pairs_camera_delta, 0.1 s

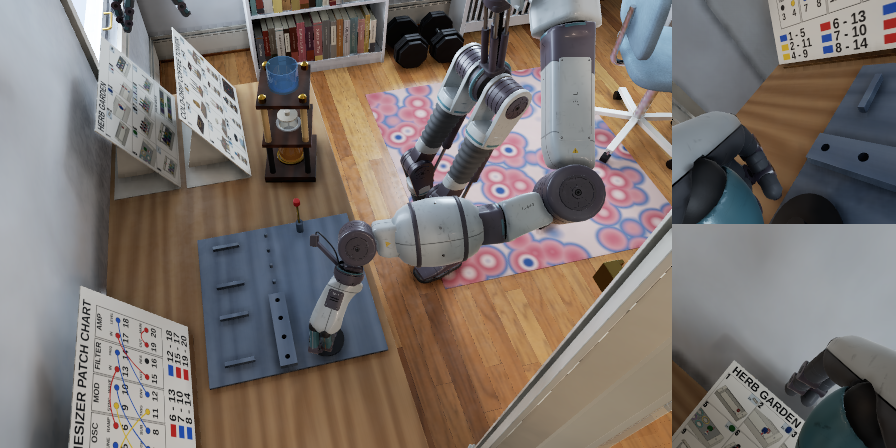R -437 -501 1251, 0 60 80, -91 33 -24, 119, tips 21 -14 152, 30 130 154, 6 130 155. L -20 256 1195, 0 63 78, 38 -72 58, 18, tips 24 -31 133, 26 -85 135, 9 -54 93. Base. Camera 1162, -1 -60 -80

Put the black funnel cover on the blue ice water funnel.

R: position x=+0 y=+0 z=+0 thumb thumb_x=+0 thumb_y=+0 thumb_z=+0 index index_x=+0 index_y=+0 index_z=+0 middle middle_x=+0 middle_y=+0 middle_z=+0 | L: position x=+0 y=+10 z=+15 rotation rx=+0.2 ry=-0.2 rz=+0.1 thumb thumb_x=+0 thumb_y=+0 thumb_z=+0 index index_x=+0 index_y=+0 index_z=+0 middle middle_x=+0 middle_y=+0 middle_z=+0 | base forward=+0 left=+0 turn_left=+0.0
